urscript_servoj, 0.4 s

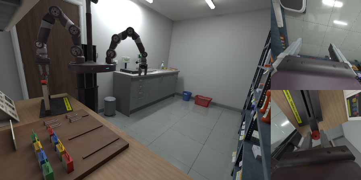R joints 115 2 33 125 2 22 80, -45 -415 242, 2 0 -100, -30 -95 -1, 29. L joints 43 18 31 101 0 31 -43, 321 432 227, 0 0 -100, 0 100 0, 94. Torso joints 872. Base. Camera 1187 -661 438, -63 72 -28, 74 67 7
servoj([2.0159, 0.0293, 0.5675, 2.1794, 0.0365, 0.3764, 1.3951]) # right
rq_move(176) # right
servoj([0.7495, 0.3072, 0.5404, 1.7596, 0.0000, 0.5356, -0.7496]) # left
rq_move(0) # left
set_torso([0.872])
set_base([0.000, 0.000, 0.0000])

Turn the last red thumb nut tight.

servoj([2.0157, 0.0349, 0.5566, 2.1847, 0.0377, 0.3786, 2.1186]) # right
rq_move(254) # right
